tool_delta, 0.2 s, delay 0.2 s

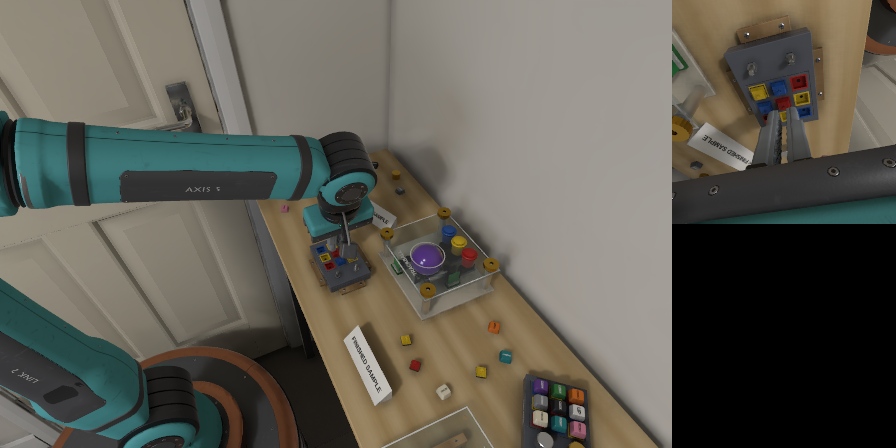R -40 574 530, -10 96 26, -92 0 -38, 7. Camera 632, -5 70 71, 100 7 0

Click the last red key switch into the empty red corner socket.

R589493459509500532501
